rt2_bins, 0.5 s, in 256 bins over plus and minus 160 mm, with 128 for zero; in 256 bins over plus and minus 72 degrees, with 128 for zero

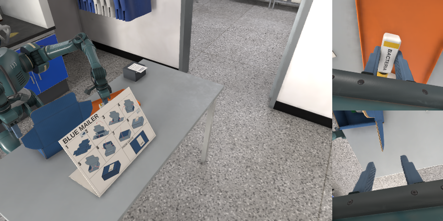R 584 -185 256, -5 1 -100, 100 3 -5, 51. L 552 286 68, 0 0 -100, -91 40 0, 28. Base. Camera 1485 -365 964, -46 60 -66, 79 61 0

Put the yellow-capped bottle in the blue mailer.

0 128 128 128 128 128 128 138 117 68 166 128 128 98 228 128 128 128
